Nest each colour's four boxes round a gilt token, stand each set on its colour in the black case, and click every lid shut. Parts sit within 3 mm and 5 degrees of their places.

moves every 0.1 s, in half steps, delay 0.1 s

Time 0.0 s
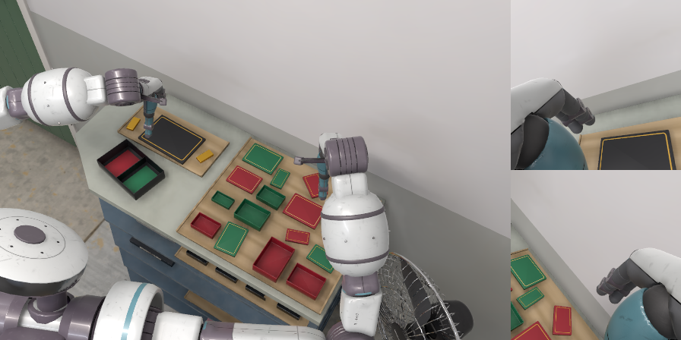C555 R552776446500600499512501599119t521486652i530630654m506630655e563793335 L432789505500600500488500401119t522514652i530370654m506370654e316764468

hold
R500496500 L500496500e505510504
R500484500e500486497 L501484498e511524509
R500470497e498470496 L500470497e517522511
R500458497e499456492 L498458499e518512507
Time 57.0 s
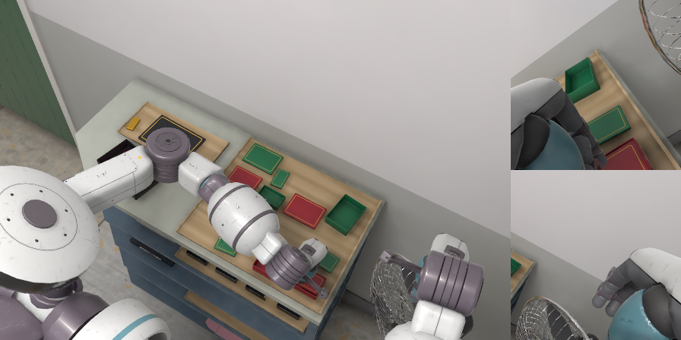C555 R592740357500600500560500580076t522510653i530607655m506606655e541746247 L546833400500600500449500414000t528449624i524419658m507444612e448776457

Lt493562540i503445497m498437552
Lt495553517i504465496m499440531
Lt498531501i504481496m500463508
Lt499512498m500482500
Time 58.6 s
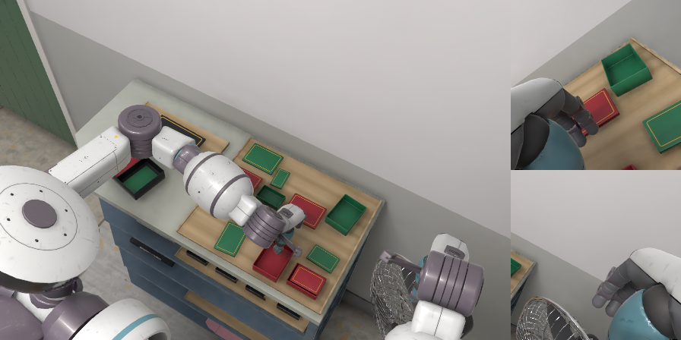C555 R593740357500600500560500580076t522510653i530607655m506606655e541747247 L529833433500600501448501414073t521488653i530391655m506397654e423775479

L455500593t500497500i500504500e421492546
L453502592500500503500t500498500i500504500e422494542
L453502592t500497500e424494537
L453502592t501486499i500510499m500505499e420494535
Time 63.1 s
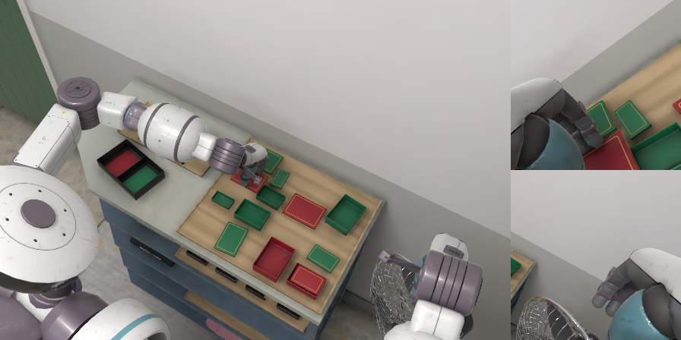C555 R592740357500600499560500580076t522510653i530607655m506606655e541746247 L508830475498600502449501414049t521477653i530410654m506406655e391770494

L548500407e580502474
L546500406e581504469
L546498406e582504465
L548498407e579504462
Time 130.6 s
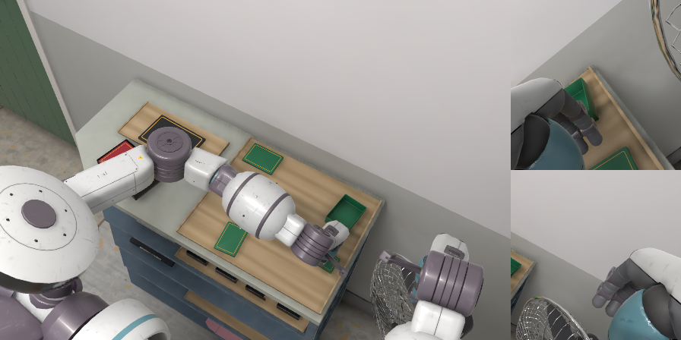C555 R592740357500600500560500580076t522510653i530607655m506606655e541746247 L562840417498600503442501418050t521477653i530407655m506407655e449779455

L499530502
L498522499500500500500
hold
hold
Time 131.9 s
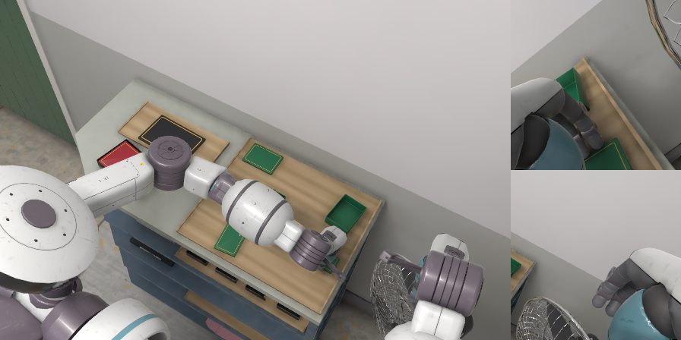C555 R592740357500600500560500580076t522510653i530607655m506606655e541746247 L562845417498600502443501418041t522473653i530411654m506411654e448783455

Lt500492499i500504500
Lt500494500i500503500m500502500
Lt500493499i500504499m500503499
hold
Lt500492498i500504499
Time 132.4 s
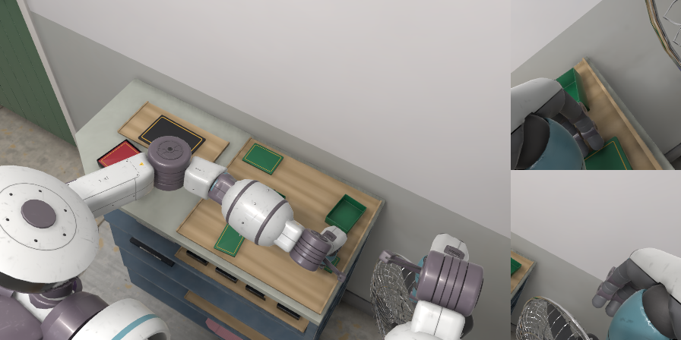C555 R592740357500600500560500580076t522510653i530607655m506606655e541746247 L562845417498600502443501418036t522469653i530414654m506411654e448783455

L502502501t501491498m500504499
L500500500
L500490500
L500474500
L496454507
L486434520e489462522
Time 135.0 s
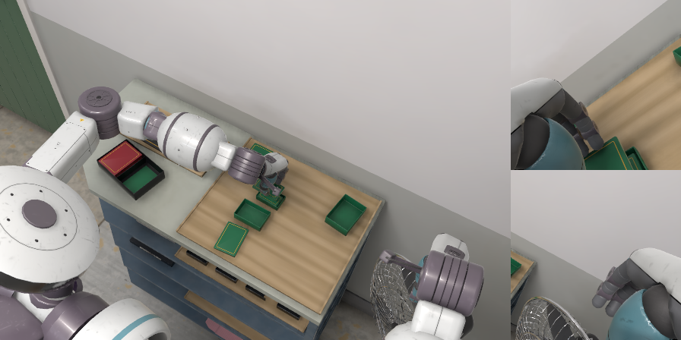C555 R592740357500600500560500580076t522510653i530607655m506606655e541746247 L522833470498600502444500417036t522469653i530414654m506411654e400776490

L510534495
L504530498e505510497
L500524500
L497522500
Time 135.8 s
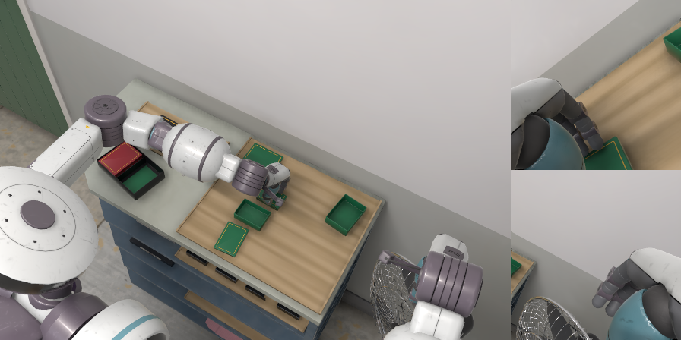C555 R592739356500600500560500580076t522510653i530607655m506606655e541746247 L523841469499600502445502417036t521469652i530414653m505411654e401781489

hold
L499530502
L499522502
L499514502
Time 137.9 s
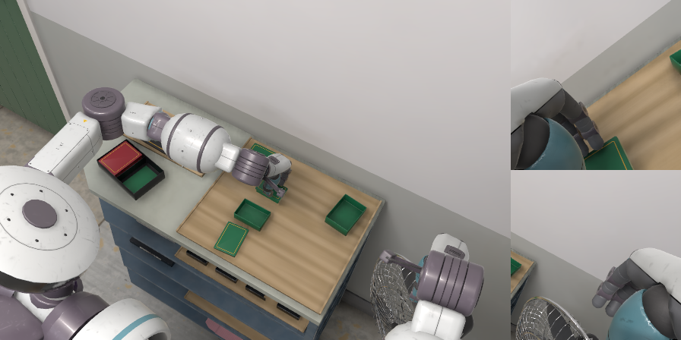C555 R593740357500600500560500580076t522510653i530607655m506606655e541746247 L522830468498600502445501417036t522469652i530414654m506411654e400774490

L453498457502498501500e481498507
L448498456502496501500e482496506
L453498457e485500505
L463500463e489502504
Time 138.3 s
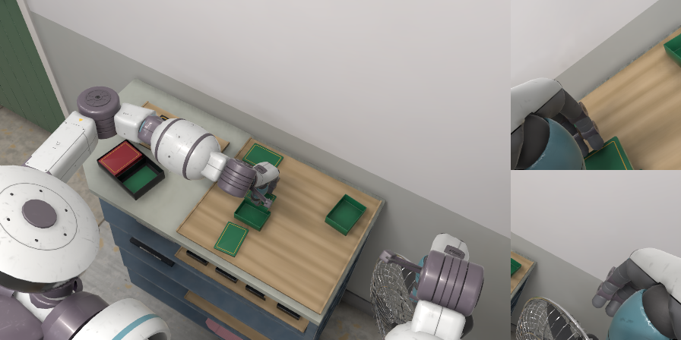C555 R592739357500600500560500580076t522510653i530607655m506606655e541746247 L511829459499600503447502415036t522469652i530414654m506411654e396774492

L474502475499498502500e493502502
L486498488
hold
hold
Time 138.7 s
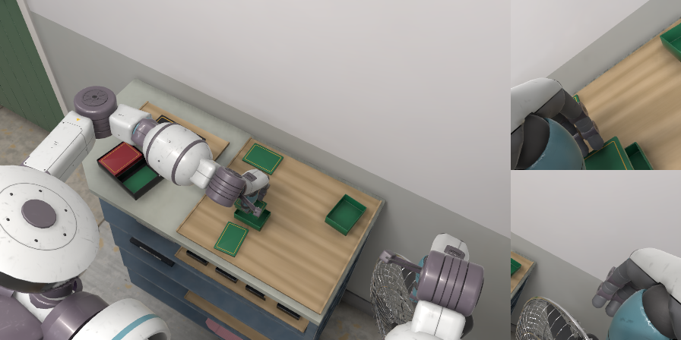C555 R592740357500600500560500580076t522510653i530607655m506606655e541746247 L506829454499600502447501415036t522469652i530414654m506411654e395775492

hold
L510512495500502500500
L518526491
L514534493500502500500
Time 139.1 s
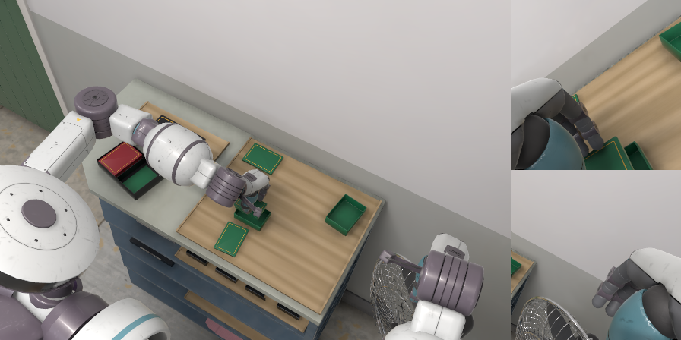C555 R592740357500600500560500580076t522510653i530607655m506606655e541746247 L508831453498600502447501415036t522469652i530414654m506411654e397776491

L504536498
L500530500
L497520500e501506498
L498510499
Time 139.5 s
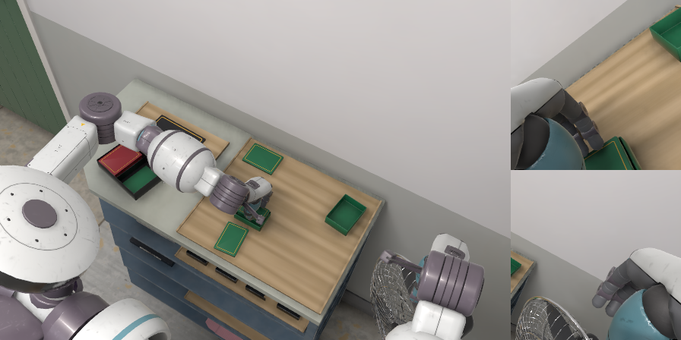C555 R592740357500600500560500580076t522510653i530607655m506606655e541746247 L509838453498600502446501416036t522469652i530414654m506411654e397780491

hold
hold
hold
Lt499507500i500496500m500501500
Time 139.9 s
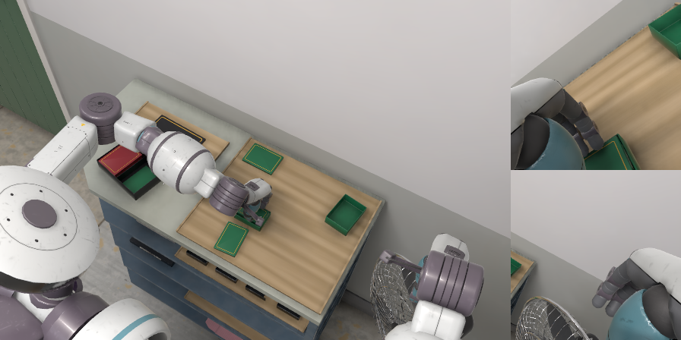C555 R593740357500600500560500580076t522510653i530607655m506606655e541746247 L509839453498600502446501416036t522469652i530414654m506411654e397780491

Lt499510500i500497499m500501500
Lt498511500i499497499m500499500
Li500494500m500499500
Lt500502501i500497501
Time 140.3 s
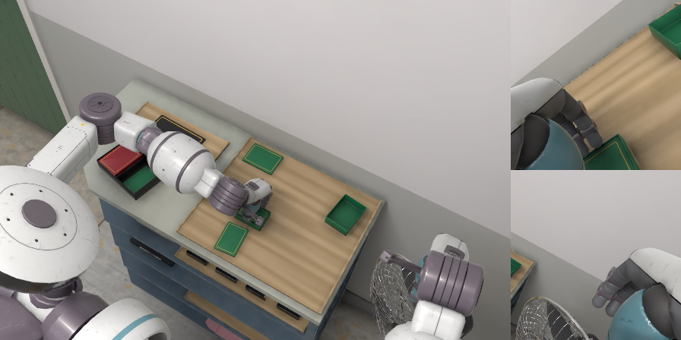C555 R592740357500600500560500580076t522510653i530607655m506606655e541746247 L509839453498600502446501416048t520479652i529410653m506411654e397780491

hold
hold
Li500500501
Lt500501500i500499501
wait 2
L500480500500502500500t501500500i500497500m500493500
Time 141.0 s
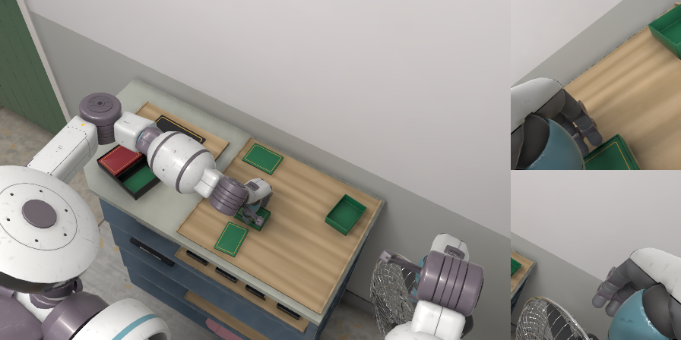C555 R592740357500600500560500580076t522510653i530607655m506606655e541746247 L509839453498600502446501416051t520480653i530407655m506411654e397780491

L497462497500506500500t501504500i500494500m500490500
L492464491500518500500i500494500m500491500
L486478486500528500500e472478511
L485490484500532500500
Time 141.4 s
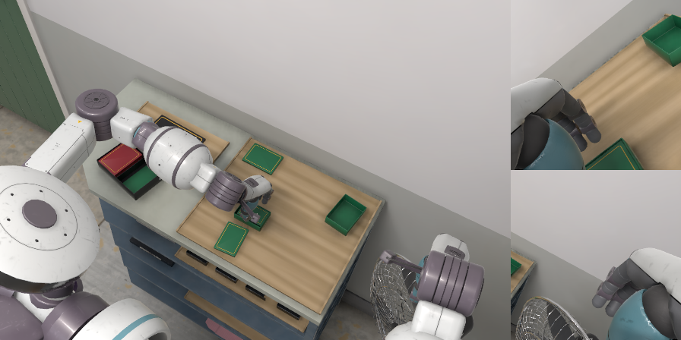C555 R593740357500600500560500580076t522510653i530607655m506606655e541746247 L507832451499600503436501423062t521483653i530401655m505400654e393776492

L484500481499534502500i500499500
L484504481499536502500
L484502481498536499500
L482502482498536499500e460492510
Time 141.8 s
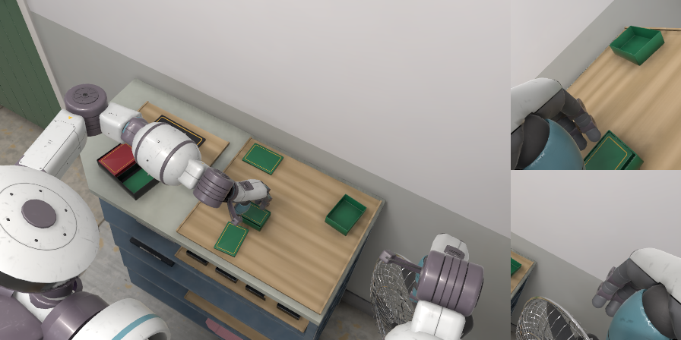C555 R593740357500600500560500580076t522510653i530607655m506606655e541747247 L504832447499600503418501443063t521484653i530400655m505400654e385775495

L482504482499536502500
L484502481499536502500
L484502481498536499500
L484502481498536499500
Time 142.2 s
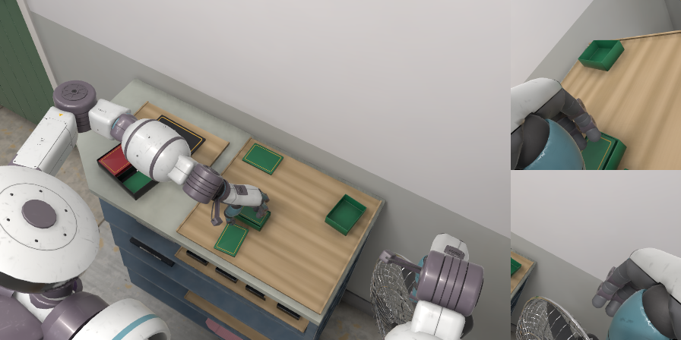C555 R592740357500600500560500580076t522510653i530607655m506606655e541746247 L500833442500600504405501468064t521484653i530400655m505400654e378774496

L483504483497536500500e469490505
L485504484497536500500
L484502481500536500500
L484502481500536500500
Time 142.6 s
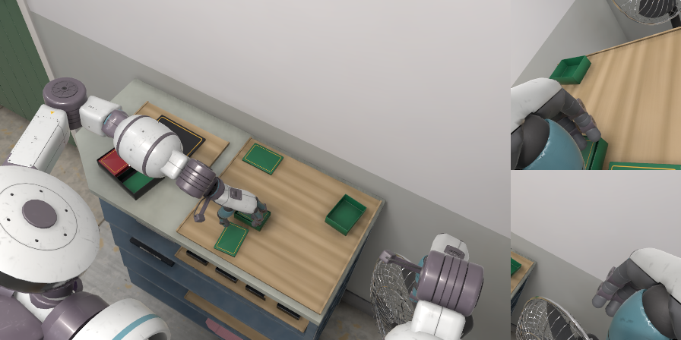C555 R592740357500600500560500580076t522510653i530607655m506606655e541746247 L497833438501600504400501495064t521484653i530400655m505400654e372772497

L484502481497536500500
L484504481497534500500e482486503
L483504483499534502500
L484502481499534502500
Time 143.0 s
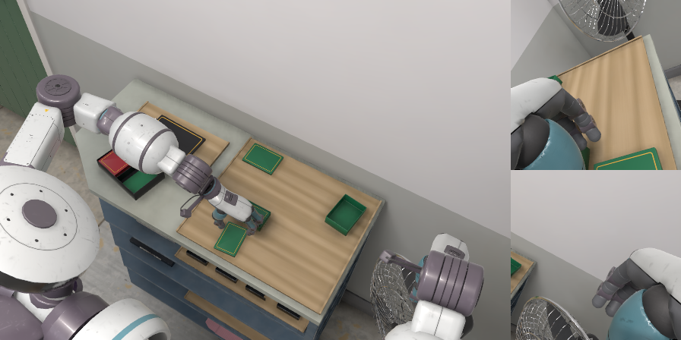C555 R592740357500600500560500580076t522510653i530607655m506606655e541746247 L493834434502600503402501522064t521484653i530400655m505400654e368769498

L487502484499532502500
L489502488499524502500
L494502492500516500500
L495502496500508500500
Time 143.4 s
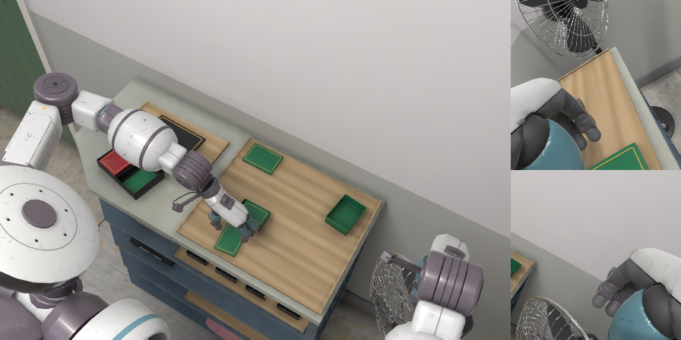C555 R592740357500600500560500580076t522510653i530607655m506606655e541746247 L491834431502600503408501540064t521484653i530400655m505400654e367769498

hold
L500500500
hold
L500504500
L500518500
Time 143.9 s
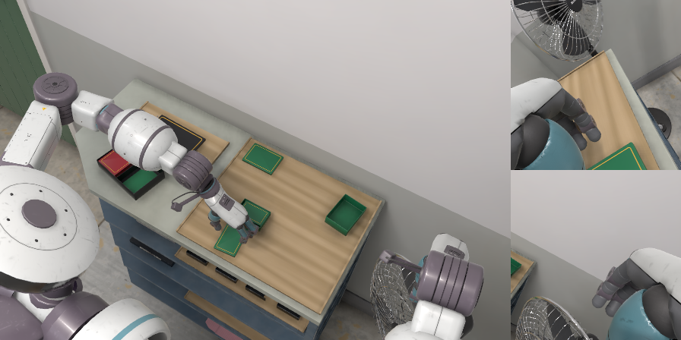C555 R592740357500600500560500580076t522510653i530607655m506606655e541746247 L491835431502600503409501541064t521484653i530400655m505400654e367769498

L498534499e501514498
L498540499e501516498
L500536500500502500500
L501528498
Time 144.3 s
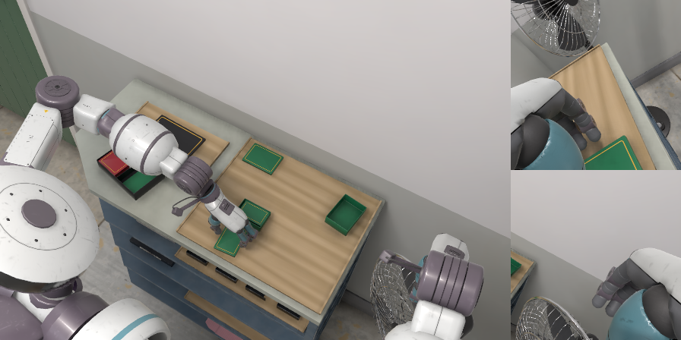C555 R592740357500600500560500580076t522510653i530607655m506606655e541746247 L490842431502600503409501541064t521484653i530400655m505400654e368773498

L501520498
L500510500
hold
hold
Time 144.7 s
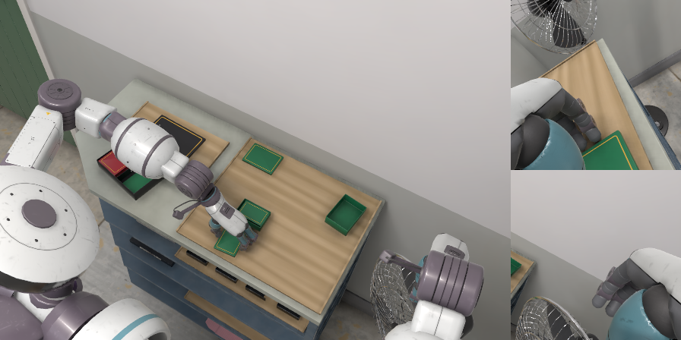C555 R592740357500600500560500580076t522510653i530607655m506606655e541746247 L491845431502600503409501542063t521484653i530400655m505400654e368774497

hold
Lt500496500i500504500m500504500
Lt500493500i500507500m500507500
Lt500490500i500510500m500510500
Lt500489500i500499500m500499500
Lt500489500m500497500
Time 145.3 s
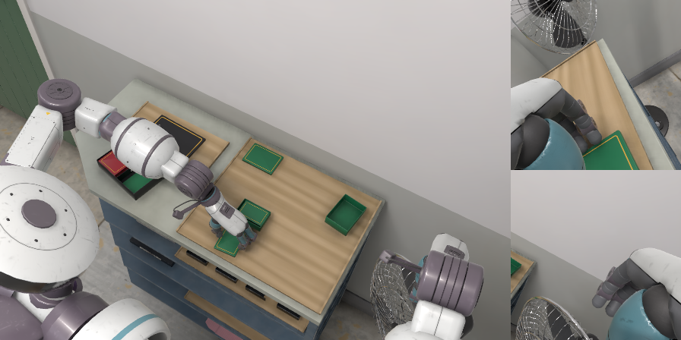C555 R592740357500600500560500580076t522510653i530607655m506606655e541746247 L491845431502600503409501542050t521478653i530407655m505407655e368774497

Lt500499499i500503499m500503499
Lt501495499i500510499m500507499
Lt501490498i500513499m501509499
Lt501487498i500510499m501508499
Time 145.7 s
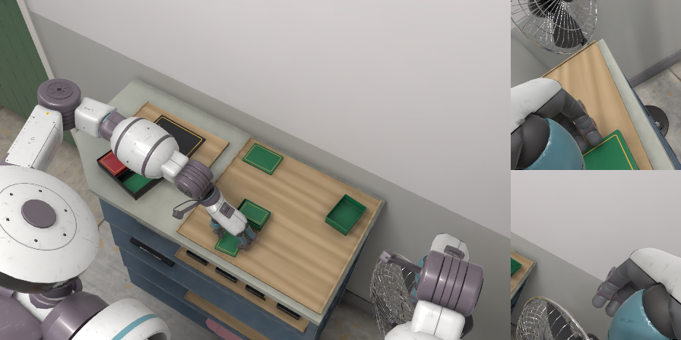C555 R592740357500600500560500580076t522510653i530607655m506606655e541746247 L491845431502600503409501542049t521476653i530409654m505405655e368774497

Lm500507498
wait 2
L499502502
L499496502
L500486500
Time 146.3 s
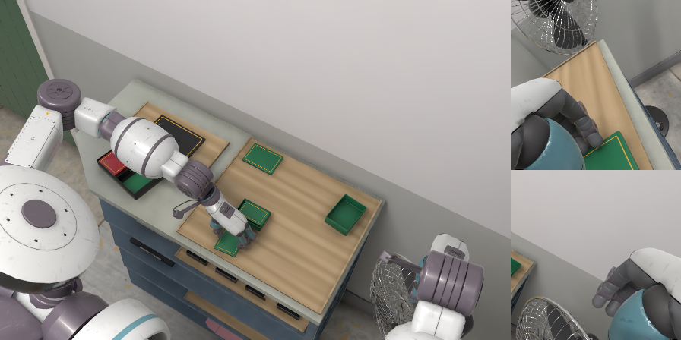C555 R592740357500600500560500580076t522510653i530607655m506606655e541746247 L491844431502600502409501542049t521477653i530410655m506406655e368774497

L500470500500498500500
L502446501500496500500
L503432505500490500500e500458503
L508444512500480500500
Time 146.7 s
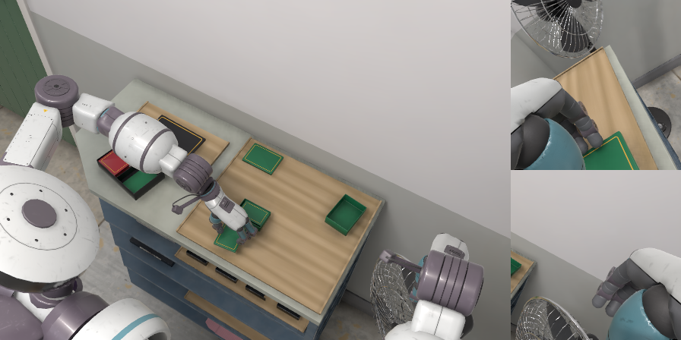C555 R592740357500600500560500580076t522510653i530607655m506606655e541746247 L491834432502600503407501538049t521477653i530410655m506406655e367768498

L513470519500470500500
L514488520500464500500
L514496520500464500500
L514498520500464500500
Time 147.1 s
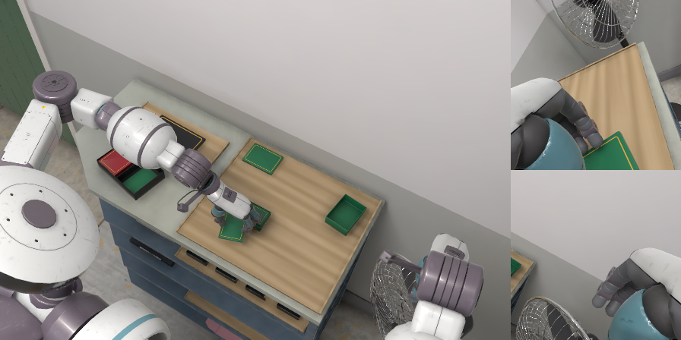C555 R592740357500600500560500580076t522510653i530607655m506606655e541746247 L494830436501600502401501514049t521477653i530410655m506406655e369767498

L513500519500464500500e518500497
L513498519503464500500
L514498520503464500500
L514500520501464498500
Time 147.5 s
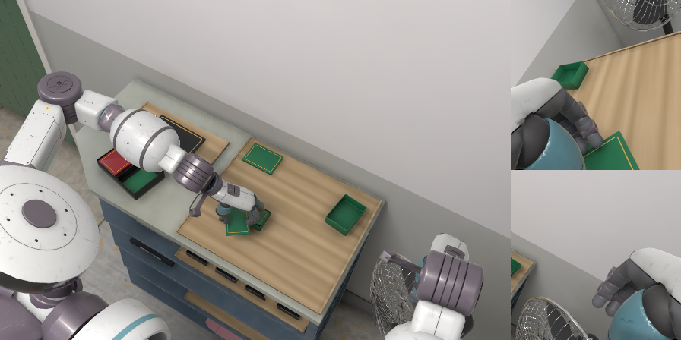C555 R592740357500600500560500580076t522510653i530607655m506606655e541746247 L497829440500600503401501486049t521477653i530410655m506406655e372768498

L513500519501464498500
L513498519502466501500
L514498520502466501500e529498496
L514500520503464500500e534498494
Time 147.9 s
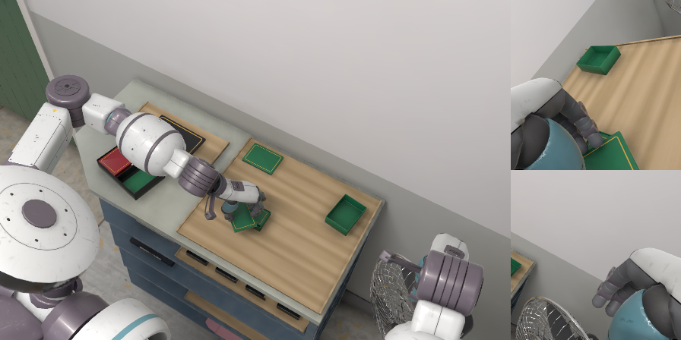C555 R592740357500600499560500580076t522510653i530607655m506606655e541746247 L500829445500600502408501460049t521477653i530410655m506406655e378769497

L513500519503464500500e535500493
L513500519502464501500e534502494
L514498520500464500500e536502491
L514498520502464501500e539500491
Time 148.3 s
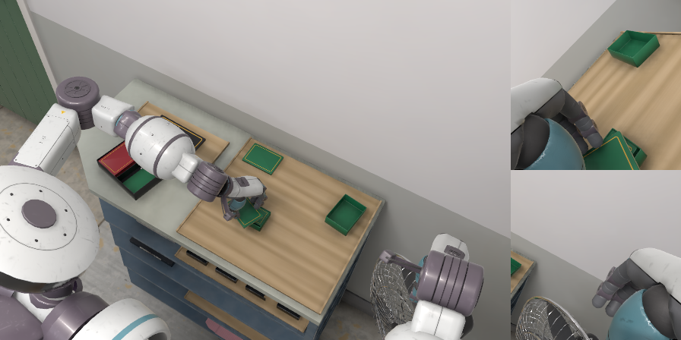C555 R592740357500600499560500580076t522510653i530607655m506606655e541746247 L503829449499600502423500436049t521477653i530410655m506406655e385770495

L513498519502466501500
L514500517502468501500
L513498516503470500500
L510498513503476500500
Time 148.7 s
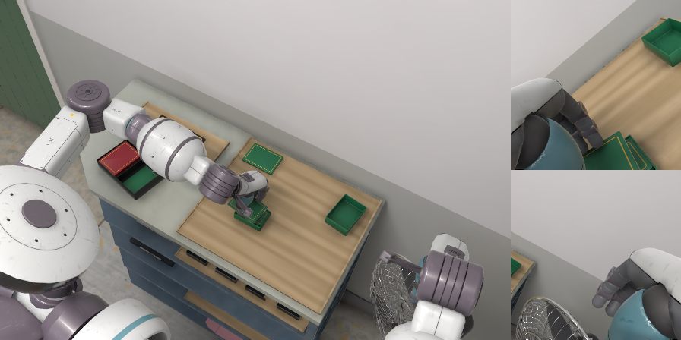C555 R592740357500600499560500580076t522510653i530607655m506606655e541746247 L506828453498600502441501419049t521477653i530410655m506406655e393771493

L505500510500482500500
hold
hold
L500500500
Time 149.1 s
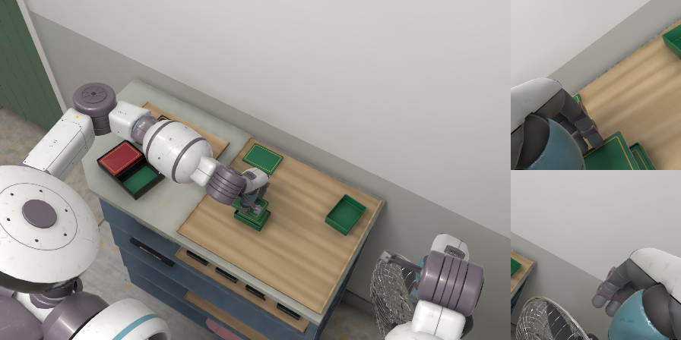C555 R592740357500600500560500580076t522510653i530607655m506606655e541746247 L506828455498600502448501415049t521477653i530410655m506406655e395772492

L500500500502500501500
hold
hold
L510516495e507504498
L516534490500502500500e516512493
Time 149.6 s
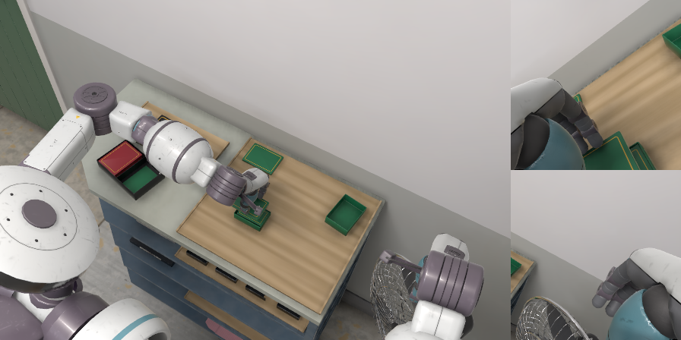C555 R592740357500600500560500580076t522510653i530607655m506606655e541746247 L507829455497600503448501414049t521477653i530410655m506406655e396772492

L515540492e514520493
L508536497e507520495
L503532497e501516498
L501526498
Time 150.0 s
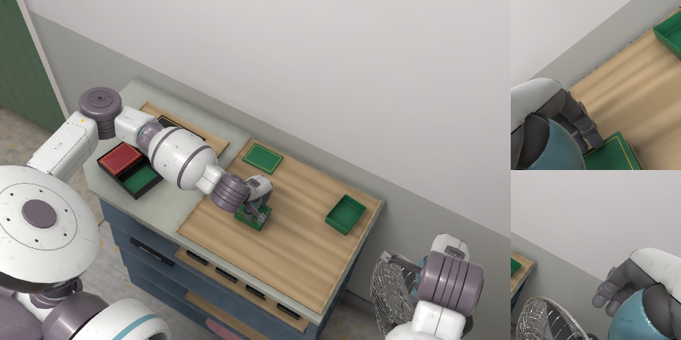C555 R593740357500600500560500580076t522510653i530607655m506606655e541746247 L509837453497600503447501415049t521477653i530410655m506406655e398776491

L500524500
L500524500
L499534502
L499540502
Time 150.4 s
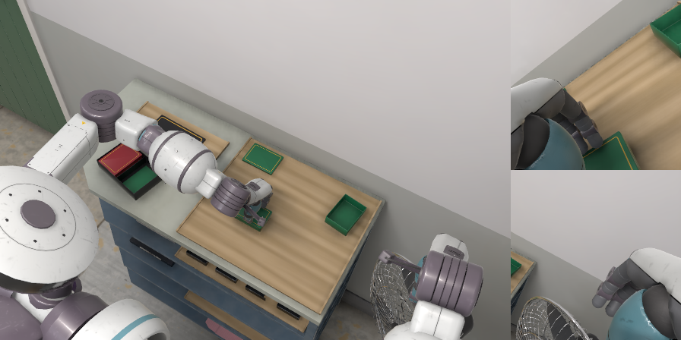C555 R592739356500600500560500580076t522510653i530607655m506606655e541746247 L509839453498600503448501415049t520478653i529410654m505407655e398777490

L499540502
hold
L499530502
L497520500
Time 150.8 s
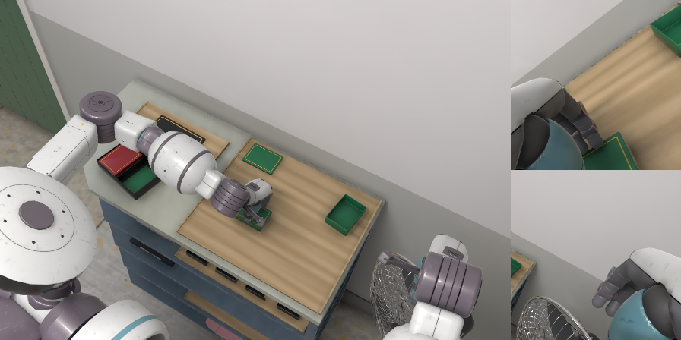C555 R592739356500600500560500580076t522510653i530607655m506606655e541747247 L509840453499600503448501415049t520478653i529411654m505407654e398778490

L499512502e499498502
L499506502e499494502
L497504500e500496500
L500500500500500500500
